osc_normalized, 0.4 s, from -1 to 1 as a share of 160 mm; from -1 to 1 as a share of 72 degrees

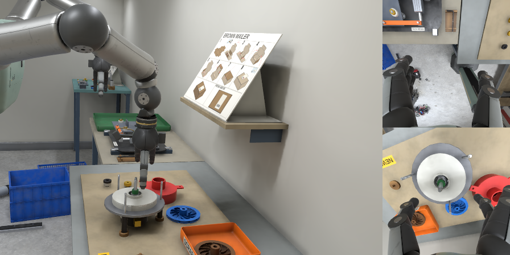R 518 -229 162, 0 0 -100, 14 99 -1, 114, tips 0 -67 145, 23 104 128, 0 64 147, -23 99 132. L 398 391 313, 0 0 -100, 0 -100 0, 126, tips 0 76 145, 23 -74 147, 0 -74 147, -23 -74 147. Base. Camera 372 -1280 572, 25 94 -23, 97 -24 8

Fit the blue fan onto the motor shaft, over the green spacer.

[0.495, 0.072, -0.270, -0.001, 0.000, -0.105, -0.37, 0.000, 0.046, 0.002, 0.000, 0.000, 0.000, 0.000, -0.085, 0.000, 0.000, 0.000, 0.000, 0.000, 0.000, 0.000, 0.000, 0.000, 0.000, -1.00, 0.000, 0.000, 0.000, 0.000, 0.000, 0.000, 0.000, 0.000, 0.000, 0.000, 0.000, 0.000, 0.000, 0.000, 0.000]
